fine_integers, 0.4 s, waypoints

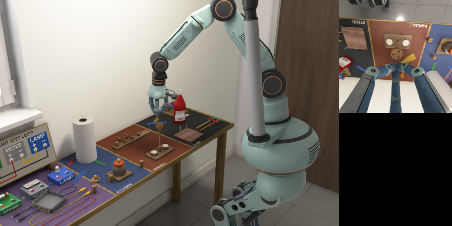R 370 269 208, 8 -5 -100, 47 88 0, 0, tips 0 -7 147, 6 4 146, -7 5 147. Camera -777 1593 1021, 57 -70 -42, -77 -63 0
37032,26945,20774,7387,29603,-377,0,0,-716,14674,566,358,14609,-678,484,14651

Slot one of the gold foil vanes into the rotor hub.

34557,27765,20174,1505,30456,-357,0,0,-130,14395,226,173,14489,-3,-195,14234
